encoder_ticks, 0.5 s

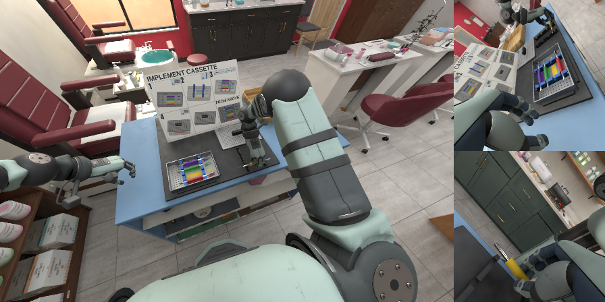R joints 120 -5 -15 83 -39 -79 -156, 421 -230 53, -11 -1 -99, -99 -5 11, 8, tips 13 30 105, 20 51 105, 5 50 106, -8 34 52. L joints 163 42 -1 124 4 -21 -77, 425 241 143, 0 0 -100, -58 82 0, 22, tips 12 -22 105, 20 -57 105, 6 -57 106, -8 -34 55. Torso joints 751. Base. Camera 126 -18 595, 57 -16 -81, -26 -96 0
3410,1989,1882,2992,1603,1152,274,8,13,30,105,20,51,105,5,50,106,-8,34,52,3907,2531,2031,3463,2099,1810,1168,22,12,-22,105,20,-57,105,6,-57,106,-8,-34,55,751,0,0,2048

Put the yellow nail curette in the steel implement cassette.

3460,2212,2125,3027,1739,1171,605,0,13,36,102,19,49,104,5,46,104,-8,35,49,3907,2531,2031,3463,2099,1810,1168,23,12,-22,105,20,-57,105,6,-57,106,-8,-34,54,751,0,0,2048
